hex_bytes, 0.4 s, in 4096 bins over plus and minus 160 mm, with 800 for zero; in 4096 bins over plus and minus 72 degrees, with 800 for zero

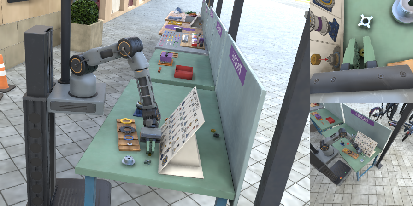R 62 740 1253, 5 58 -81, -100 0 -6, 12. Base. Camera 1617, 4 37 93, 99 -11 0

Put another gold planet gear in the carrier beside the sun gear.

8467F86437AE80083BE7D800800800
